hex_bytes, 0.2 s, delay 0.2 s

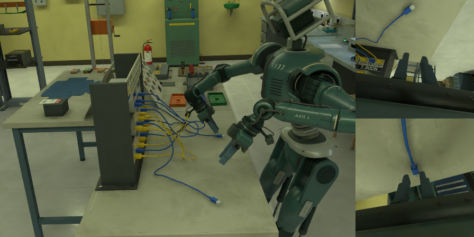R 161 714 1652, 53 84 -11, 19 0 98, 21. L 128 557 1058, -58 81 7, -13 -1 -99, 25. Base. Camera 1615, -1 37 93, 100 3 0

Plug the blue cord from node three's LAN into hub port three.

81280183E811808802CE6800800800800800800C51800800800
